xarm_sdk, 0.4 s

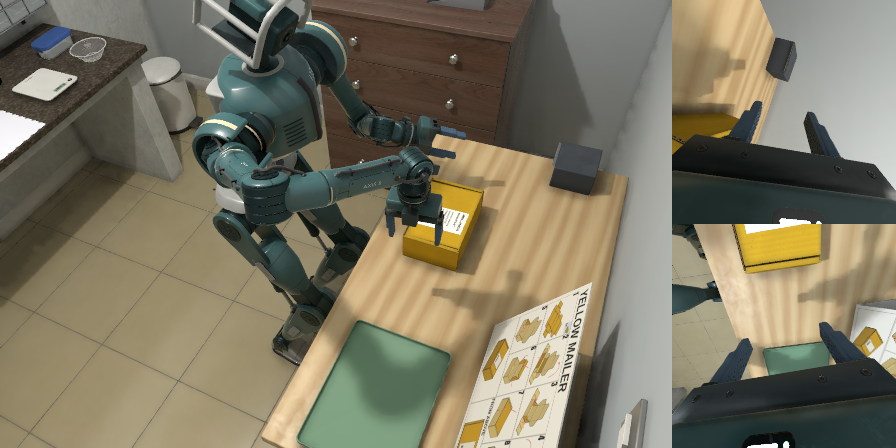R 480 -177 207, 4 0 -100, 99 10 4, 94. L 466 194 165, 88 37 -31, 28 12 95, 59. Base. Camera 727 -926 1153, -34 57 -75, 90 43 -8
right.set_servo_cartesian([480.0, -176.5, 207.1, 178.0, 0.5, 95.5])
right.set_gripper_position(729)
left.set_servo_cartesian([465.7, 193.8, 164.5, 108.0, 0.2, 112.7])
left.set_gripper_position(460)
base.move(0.0, 0.0, 0.0)

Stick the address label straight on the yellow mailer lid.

finish()
